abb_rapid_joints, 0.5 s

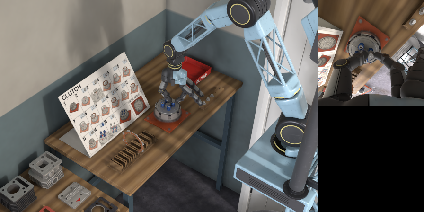R joints -15 25 -16 116 11 41 140, 633 13 112, 0 0 -100, -85 -52 0, 14, tips 0 -20 176, 30 125 157, 0 18 178, -30 124 157. Torso joints 487. Base. Camera -359 1367 1486, 47 -60 -65, -78 -63 1
MoveAbsJ [-14.8,25.1,-16.3,115.8,10.8,40.5,140.3], vmax, fine, tool0;
g_MoveTo 14.4;
Set_thumb [0.0,-19.9,176.0];
Set_index [30.3,124.7,156.8];
Set_middle [0.0,17.9,177.8];
Set_ring [-30.3,124.3,156.9];
Set_torso [487.2];
Set_base [0.0,0.0,0.0];

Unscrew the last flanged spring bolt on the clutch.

MoveAbsJ [-14.6,25.0,-16.1,115.8,10.7,40.5,139.6], vmax, fine, tool0;
g_MoveTo 0.0;
Set_thumb [0.0,-10.4,173.5];
Set_index [30.3,119.1,161.3];
Set_middle [0.0,5.4,173.8];
Set_ring [-30.3,118.8,161.4];
